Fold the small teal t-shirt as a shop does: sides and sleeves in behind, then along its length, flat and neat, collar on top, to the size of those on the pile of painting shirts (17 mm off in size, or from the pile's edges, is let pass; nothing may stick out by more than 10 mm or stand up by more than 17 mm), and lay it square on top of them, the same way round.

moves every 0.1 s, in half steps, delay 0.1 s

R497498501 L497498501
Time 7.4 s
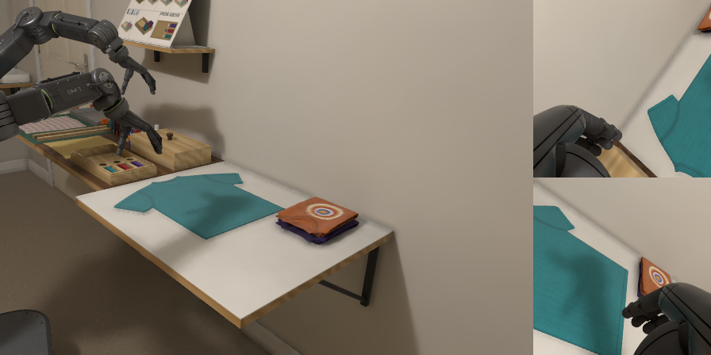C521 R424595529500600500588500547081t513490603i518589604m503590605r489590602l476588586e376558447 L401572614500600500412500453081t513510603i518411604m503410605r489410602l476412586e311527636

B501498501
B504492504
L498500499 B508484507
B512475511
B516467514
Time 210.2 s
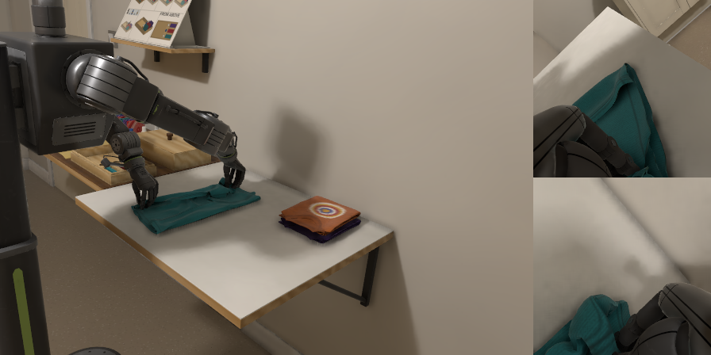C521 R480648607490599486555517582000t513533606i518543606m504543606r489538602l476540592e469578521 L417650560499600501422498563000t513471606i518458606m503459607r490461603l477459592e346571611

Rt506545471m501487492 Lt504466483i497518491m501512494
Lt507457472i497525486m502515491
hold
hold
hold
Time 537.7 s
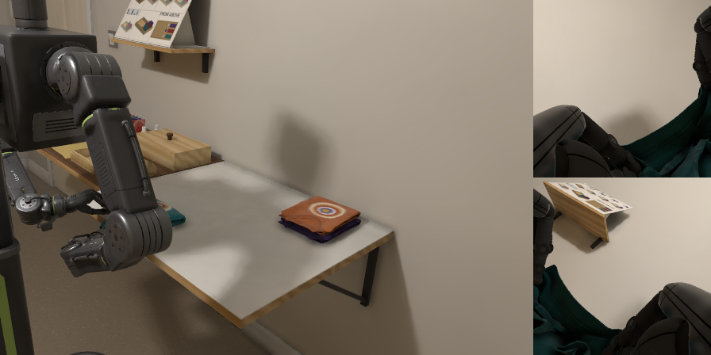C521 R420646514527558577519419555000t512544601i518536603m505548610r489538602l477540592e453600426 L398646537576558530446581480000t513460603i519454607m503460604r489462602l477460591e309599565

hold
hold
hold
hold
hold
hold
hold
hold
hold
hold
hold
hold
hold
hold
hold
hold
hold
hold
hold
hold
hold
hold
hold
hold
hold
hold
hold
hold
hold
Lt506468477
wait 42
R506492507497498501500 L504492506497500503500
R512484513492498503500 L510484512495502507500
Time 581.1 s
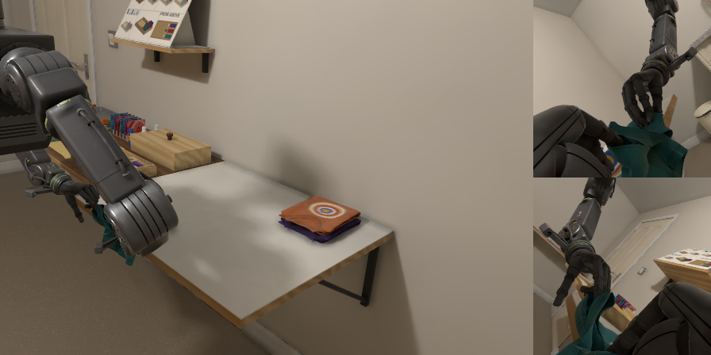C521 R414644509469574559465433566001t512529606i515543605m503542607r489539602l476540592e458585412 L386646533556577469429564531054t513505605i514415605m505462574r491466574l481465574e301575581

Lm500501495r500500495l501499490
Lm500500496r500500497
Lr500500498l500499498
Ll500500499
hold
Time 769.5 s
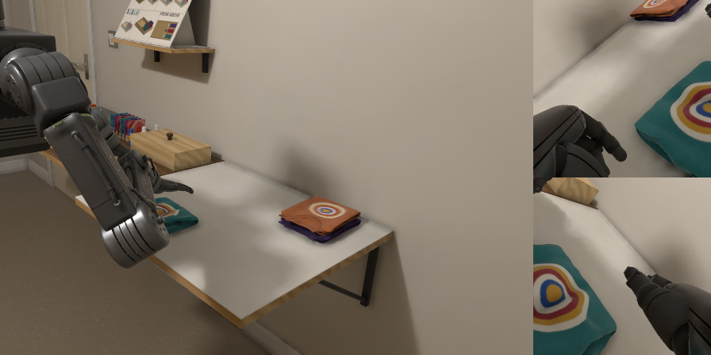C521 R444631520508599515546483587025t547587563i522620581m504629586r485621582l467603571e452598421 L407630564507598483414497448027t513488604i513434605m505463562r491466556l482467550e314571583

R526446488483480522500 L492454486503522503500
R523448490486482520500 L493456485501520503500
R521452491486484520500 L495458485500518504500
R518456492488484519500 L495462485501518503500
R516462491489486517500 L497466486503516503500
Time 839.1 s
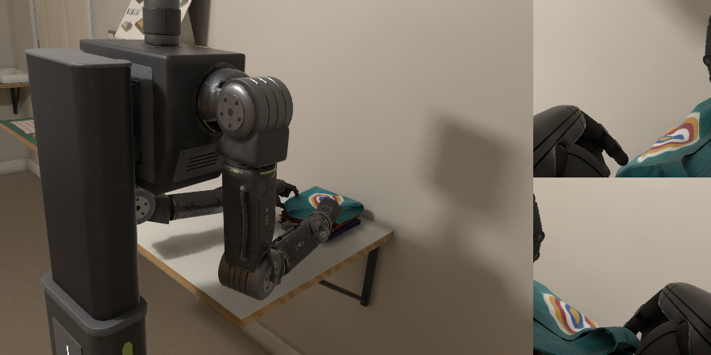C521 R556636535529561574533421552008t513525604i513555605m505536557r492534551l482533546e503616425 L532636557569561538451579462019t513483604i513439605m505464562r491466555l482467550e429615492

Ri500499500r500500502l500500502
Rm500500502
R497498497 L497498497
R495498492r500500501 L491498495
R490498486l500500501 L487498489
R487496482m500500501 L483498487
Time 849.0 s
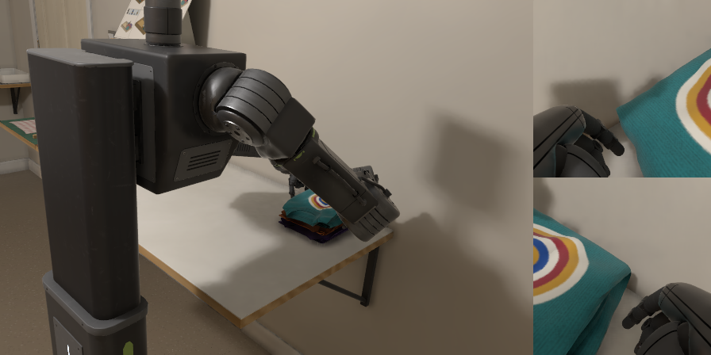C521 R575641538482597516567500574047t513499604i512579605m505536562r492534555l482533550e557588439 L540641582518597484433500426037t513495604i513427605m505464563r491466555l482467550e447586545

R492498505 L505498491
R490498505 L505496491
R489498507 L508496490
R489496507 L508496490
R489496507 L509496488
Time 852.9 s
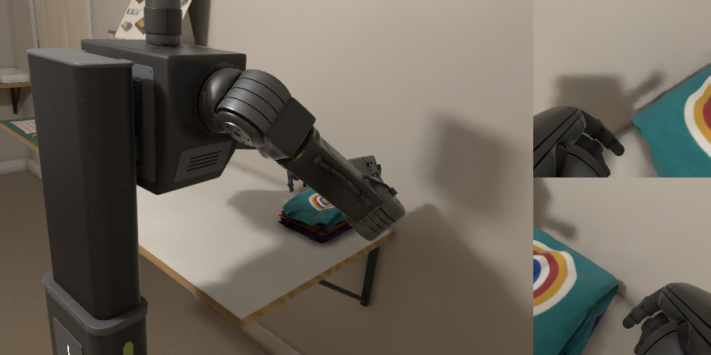C521 R576633537482597515567501574047t513499604i512580605m505536562r492534555l482533550e559586437 L537633582516597485434499425037t513495604i513427605m505464563r491466555l482467550e443585548

R501440492494492498500e522470500 L480440490502506505500
R499440491494488498500e522468500 L481440488502512505500
R499442491495484496500e522468500 L482442487502518505500
R497446492495480496500 L482446485502522505500
R497450492495476496500 L483450483502526505500
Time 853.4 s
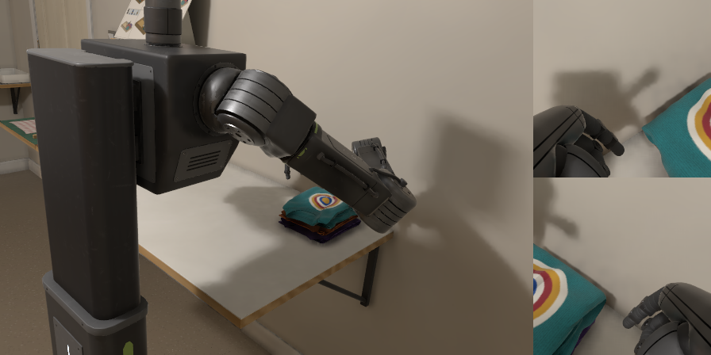C521 R577622535483598511564502577047t513499604i512580605m505536562r492534555l482533550e563581436 L534622580513598485431498428037t513495604i513427605m505464563r491466555l482467550e438582551

R494452493496472499500 L483454483500530504500
R492456493496468499500 L486456482500532504500
R492460493496466499500 L487460482500534504500
R491462495497466497500 L487464482502534505500
R491466496496468499500 L489466483503534503500
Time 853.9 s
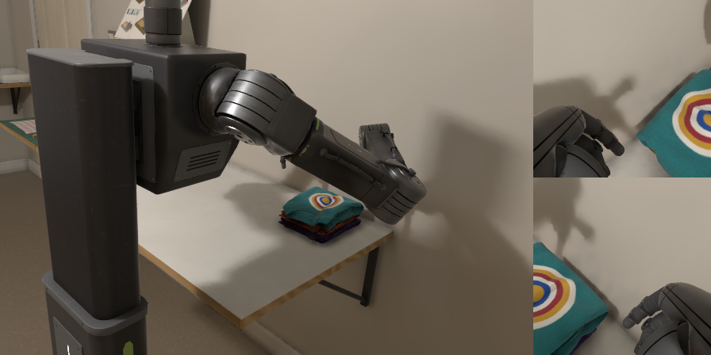C521 R576613534484599505548503588047t513499604i512580605m505536562r492534555l482533550e566576436 L531613577507599485418496442037t513495604i513427605m505464563r491466555l482467550e435578554

R491468496496470499500 L489472483501532503500
R491474496496472499500 L490474486501528503500
R493478495499476497500 L492478486501524503500
R495484496499482497500 L495484490499518502500
L497490492499510502500
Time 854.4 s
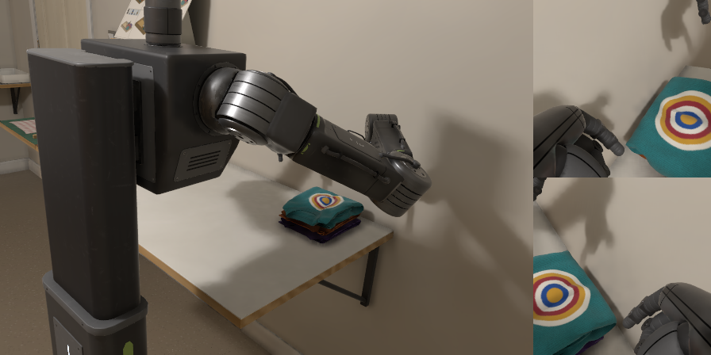C521 R575608533485599500530505595047t513499604i512580605m505536562r492534555l482533550e568572436 L529608574501599485408495460037t513495604i513427605m505464563r491466555l482467550e434575556

hold
hold
R498498499 L498498499
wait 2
Rt513508501i501507498m500501505r500500501
Rt538529496i504521493m498510528r500498513l500498504
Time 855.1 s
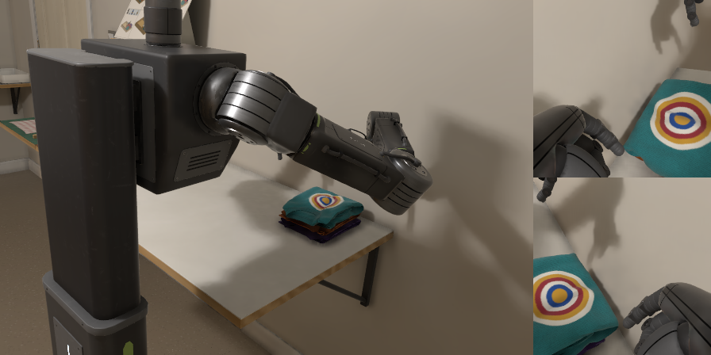C521 R575607533486599499526505597047t513499604i512580605m505536562r492534555l482533550e568572437 L529607574500599485407494464037t513495604i513427605m505464563r491466555l482467550e434574556

Rt547551482i506530486m497547543r497519540l497505523
Rt531565466i507527483m498583522r493562540l490533537
Rt499562462i506517487m500580493r494587509l480563520
Rl486560500
Ri502504495
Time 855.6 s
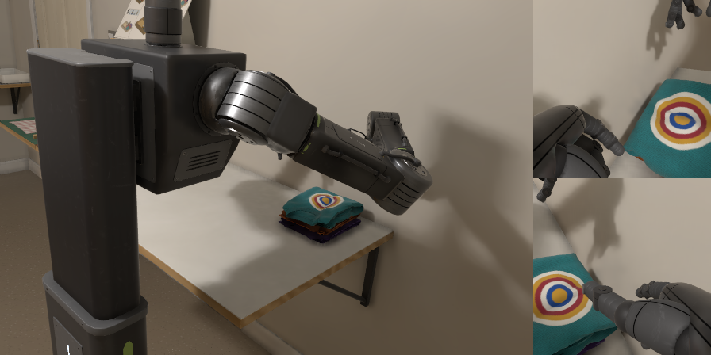C521 R575607533486599499526505597033t564568574i520615588m503613599r486591600l469564589e568572437 L529607574500599485407494464037t513495604i513427605m505464563r491466555l482467550e434574556

Rt491506498i501501498m501504496r500508493l501510493
R496500499500502500500l501506494
R493504502503508499500i501503496r500501499
R485510505504516495500
R479518509507522492500
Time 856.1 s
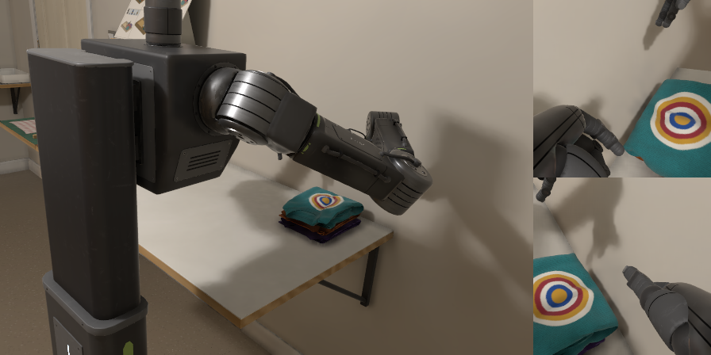C521 R574607533486599499527505596023t548587563i522616586m504629586r485622582l466602573e568572437 L529607574500599485407494464037t513495604i513427605m505464563r491466555l482467550e434574556

R472524511508528490500i500503496
R469528514511532489500
R465530514511534487500
R463534514514536486500
R461538513514536486500
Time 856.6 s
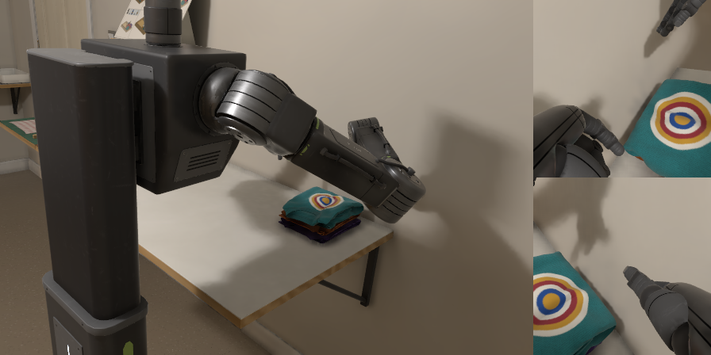C521 R570612536492599506544498590024t547587563i522618585m504629586r485622582l466603572e565577437 L529607574500599485407494464037t513495604i513427605m505464563r491466555l482467550e434574556

R458542510516534485500
R457548507516532485500e463546507
R454552502516526485500
R453556499516522485500
R453560495516516485500
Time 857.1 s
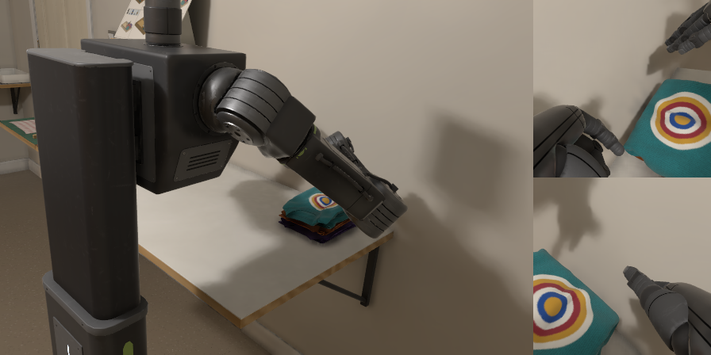C521 R563620538504599517562484577024t547587563i522618585m504629586r485622582l466603572e559586438 L529607574500599485407494464037t513495604i513427605m505464563r491466555l482467550e434574556

R453562489516510485500
R453564484516504485500
R455564483516500485500
R458562482516498487500
R458558480513496488500
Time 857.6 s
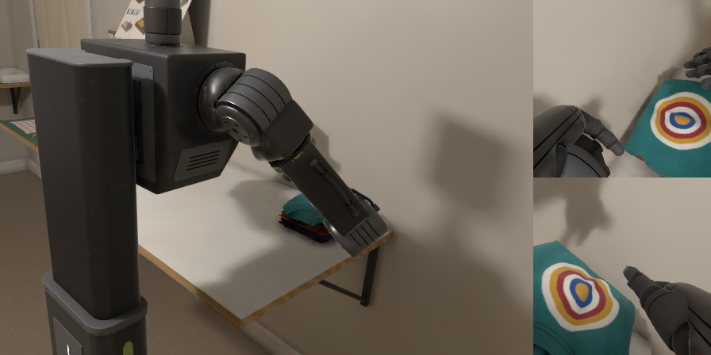C521 R555632537516595527565470570024t547587563i522618585m504629586r485622582l466603572e551595435 L529607574500599485407494464037t513495604i513427605m505464563r491466555l482467550e434574556

R465552480512496490500e474526479
R470546482510496491500e478520483
R479536488e485514490
R488526493e489510496
R495522496e491506501
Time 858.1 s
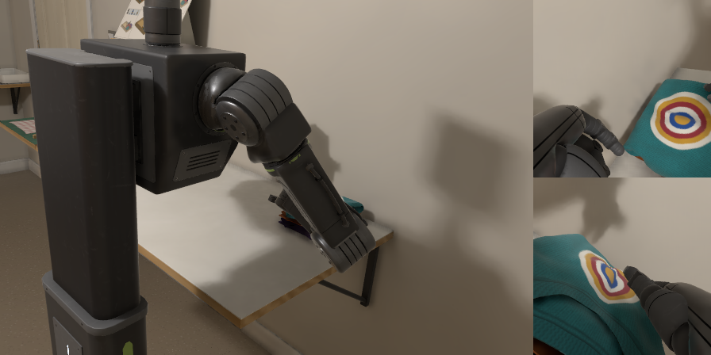C521 R548642534521591534561460568024t547587563i522618585m504629586r485622582l466603572e545600430 L529607574500599485407494464037t513495604i513427605m505464563r491466555l482467550e434574556

R497522497e493504502
R499524497
R499524497
R501524498
R498524499
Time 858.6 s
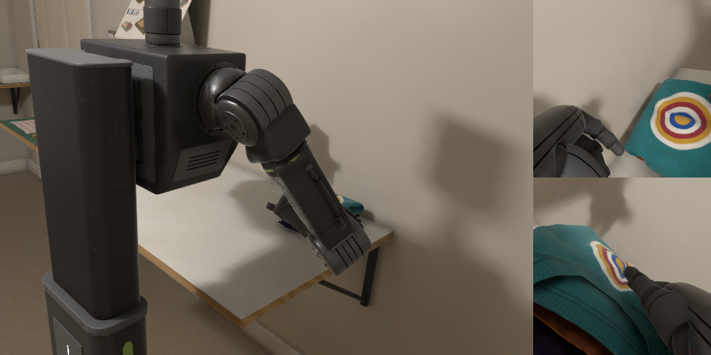C521 R548647534522591535561460568024t547587563i522618585m504629586r485622582l466603572e544602430 L529607574500599485407494464037t513495604i513427605m505464563r491466555l482467550e434574556

R498524499
R498524499
R499522497
R499518497i501503496
Ri501500499m499500500
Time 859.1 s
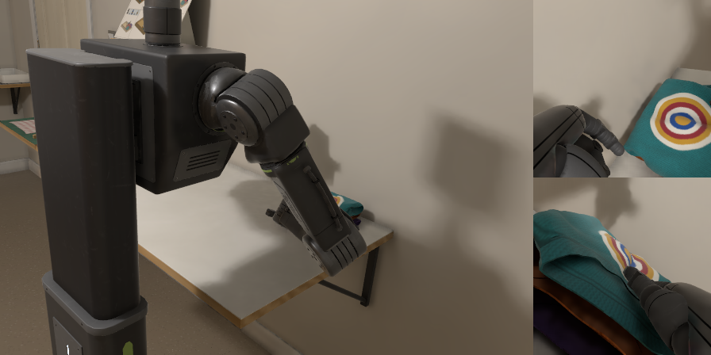C521 R548651534522591535561459568024t547587563i522618584m504629585r485622581l466603572e542603431 L529607574500599485407494464037t513495604i513427605m505464563r491466555l482467550e434574556

R501508498i501500499
Ri501501498r500498503
Rr500497504
Ri501501497m500498502
Ri501502495m500497502r500497503
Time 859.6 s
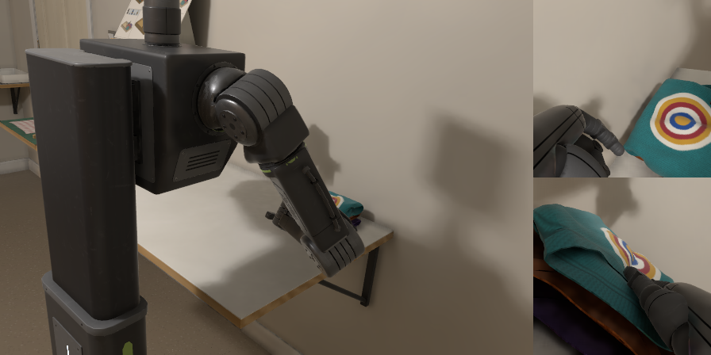C521 R548653534522591536560458568026t547587563i522620582m504631583r485624580l466603572e541603431 L529607574500599485407495464037t513495604i513427605m505464563r491466555l482467550e435574556

Ri501501496m500496503r500497504
Ri500501495r500495505
Ri500500498m499496504
Ri500502498m499495505
Ri500499504m500495506r500495505
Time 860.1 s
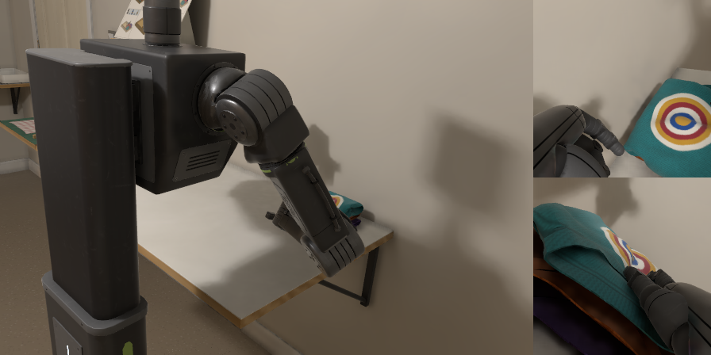C521 R548653534523591535560458568026t547587563i523622577m504630583r485623580l466603572e541603431 L529607574500599485407495464037t513495604i513427605m505464563r491466555l482467550e435574556

R499502497m500494507
R499492497i499498504r501495506
R499480497m500496506r501495506
R499468497m500496505
R499458497
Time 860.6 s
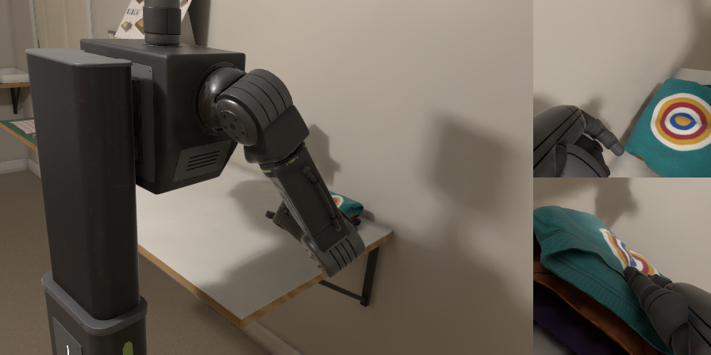C521 R548652534522591535560459568025t547587563i522621581m504628586r485621582l466603572e542603431 L529607574500599485407494464037t513495604i513427605m505464563r491466555l482467550e434574556

R499454497e520488499
R502456501m500502498r500501499e520486503
R513464516m500504496r500503496
R530470535r500504496
R547480552499500502500
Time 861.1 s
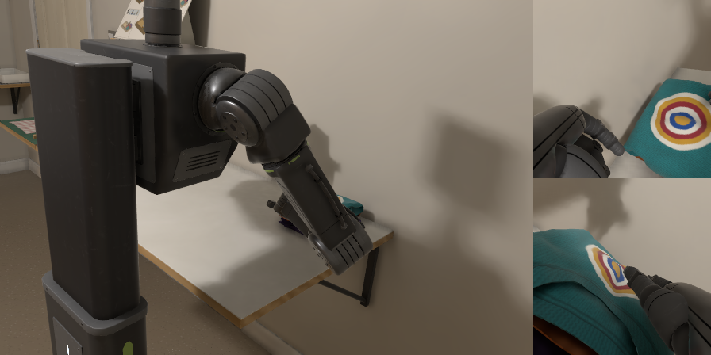C521 R548644534522591535561459568024t547587563i522621581m504627588r486619584l466603572e545601430 L529607574500599485407494464037t513495604i513427605m505464563r491466555l482467550e434574556

R555488564
R557498564499500502500
R553506558
R536514539
R520518520500500500500e497492531
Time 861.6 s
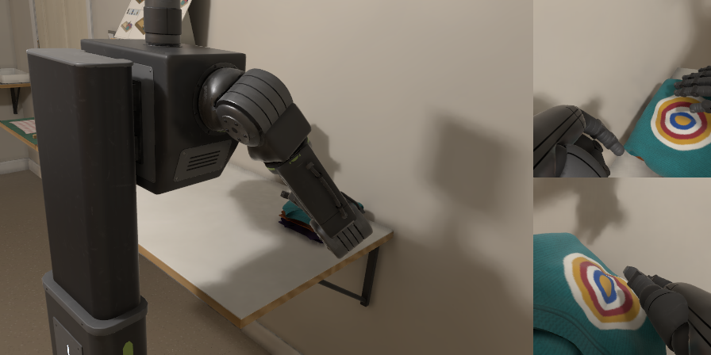C521 R558642546521592534561461569025t547587563i522621581m504629586r486622582l466603572e546598440 L529607574500599485407494464037t513495604i513427605m505464563r491466555l482467550e434574556

R509524505 Le501494503
R502530501
R501534498
R499534497
R499532497
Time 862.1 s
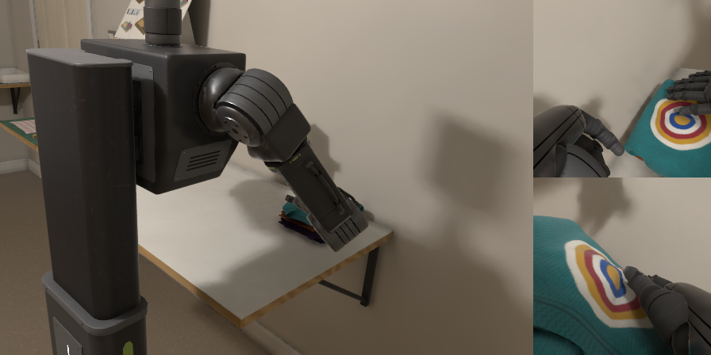C521 R561648549521592534561461569025t547587563i522621581m504629586r486622582l466603572e544597444 L529607574500599485407494464037t513495604i513427605m505464563r491466555l482467550e434573557

R499526497
R499518497
Rr499499501
R499506497
R501502498i501499502r499498502
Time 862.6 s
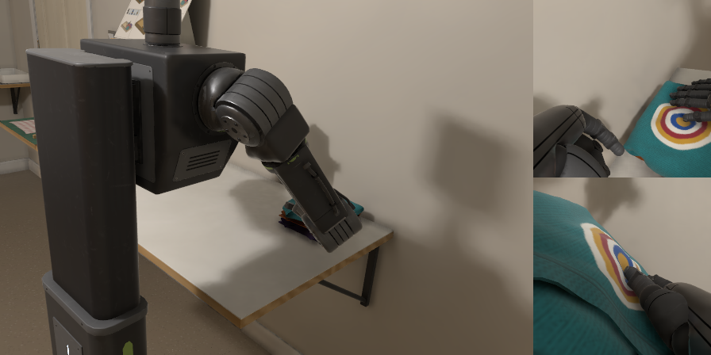C521 R561652549521592534561460569026t547587563i522621580m504630585r486623580l466603572e542598445 L528606574500599485407495464037t513495604i513427605m505464563r491466555l482467550e434573557

R501492498
R501480498i501498502m500498502r500497503
R501466498i500499501
R499458497i500499501
R498454499r499499501
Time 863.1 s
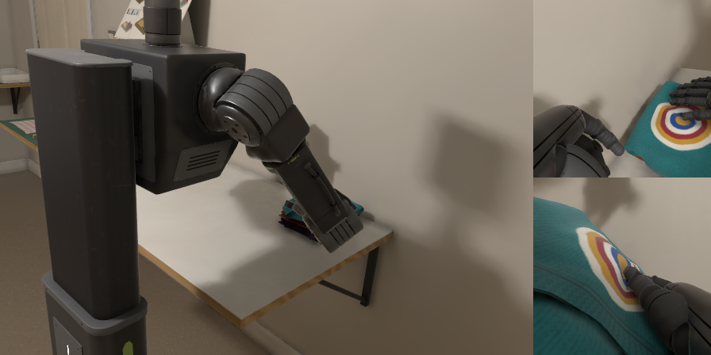C521 R561650549521592534561461569025t547587563i523620582m504628586r485621582l466603572e543598444 L529607574500599485407494464037t513495604i513427605m505464563r491466555l482467550e434573557

R496458500m500501499r500501499
R484464513497502497500i500500499
R469472527495504496500e488492536
R450480543494504493500e472492558
R438490551493504491500
